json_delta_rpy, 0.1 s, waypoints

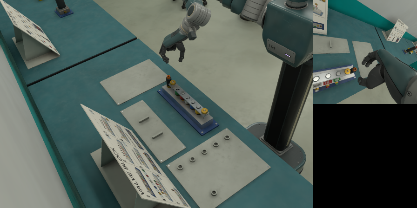R 431 -252 996, 0 0 -100, 76 -65 0, 40, tips 15 19 124, 24 74 125, 6 74 126, -10 40 64, -22 39 59. Base. Camera 957 577 1733, -31 -63 -71, -84 54 -11

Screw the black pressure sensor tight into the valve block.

{"arm": {"position": {"x": -5.9, "y": 6.3, "z": 10.4}, "rotation": {"roll": -0.3, "pitch": 0.0, "yaw": 0.2}, "grip": 0.41, "thumb": {"thumb_x": 0.3, "thumb_y": 0.1, "thumb_z": 0.1}, "index": {"index_x": 0.0, "index_y": 0.1, "index_z": 0.6}, "middle": {"middle_x": 0.0, "middle_y": 0.1, "middle_z": 0.0}, "ring": {"ring_x": 0.0, "ring_y": 0.0, "ring_z": 0.7}, "little": {"little_x": 0.3, "little_y": 0.0, "little_z": -0.2}}}
